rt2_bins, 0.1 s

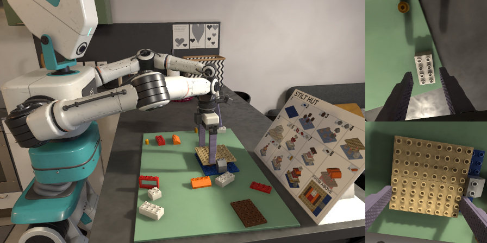R 545 -34 952, 1 0 -100, 7 -100 0, 121. L 666 239 956, 20 -5 -98, 23 97 0, 48. Base. Camera 353 -867 1415, 11 92 -37, 99 -13 -2

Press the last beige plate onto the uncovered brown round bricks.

0 128 128 134 128 128 128 24 128 128 128 128 128 128 160 128 128 128
